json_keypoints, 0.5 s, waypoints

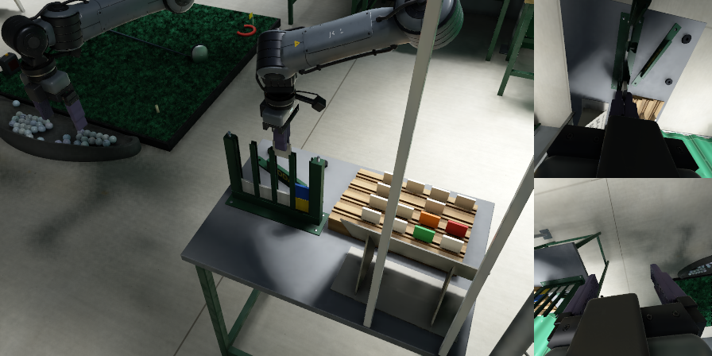R 501 -404 357, 0 0 -100, 0 -100 0, 94. L 295 58 261, 0 0 -100, -100 0 0, 5. Base. Camera 1054 428 1022, -61 -34 -72, -43 90 -6
{"right": {"points": [501.4, -404.4, 477.2, 501.4, -347.4, 357.2, 501.4, -461.4, 357.2]}, "left": {"points": [294.5, 57.5, 381.3, 282.3, 57.6, 261.3, 307.1, 57.5, 261.4]}, "base": [0.0, 0.0, 0.000]}

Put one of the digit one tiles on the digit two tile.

{"right": {"points": [501.2, -404.7, 477.2, 501.3, -347.8, 357.2, 501.3, -461.8, 357.2]}, "left": {"points": [294.6, 56.6, 295.9, 268.6, 56.7, 176.0, 320.4, 56.4, 175.9]}, "base": [-0.2, 0.0, 0.000]}
